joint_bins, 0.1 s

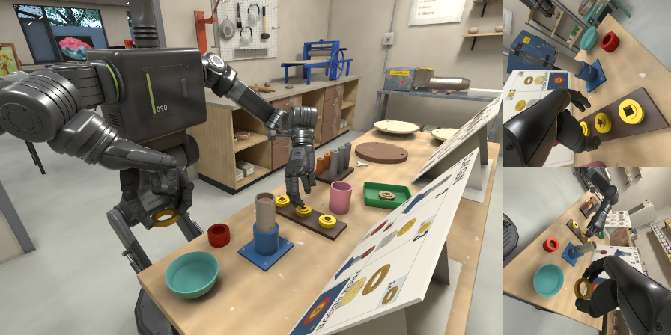R joints 93 82 -89 120 106 -54 -51, 403 -286 1003, 30 -7 -95, 21 98 0, 38, tips 16 20 125, 24 73 126, 7 72 125, -10 43 56, -22 42 51. L joints 41 33 -43 105 60 -70 -40, 476 88 871, 31 5 -95, -14 99 0, 58, tips 15 -10 125, 24 -83 125, 6 -83 125, -10 -40 66, -22 -39 59. Torso joints 303. Base. Camera 739 -473 1247, -56 71 -42, 80 60 -4

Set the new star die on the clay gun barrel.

128 128 128 128 128 128 128 61 128 128 128 128 128 128 128 128 128 128 128 128 128 128 128 128 128 128 127 128 128 128 156 128 128 128 128 128 128 128 128 128 128 128 128 128 128 128 128 128 128 128
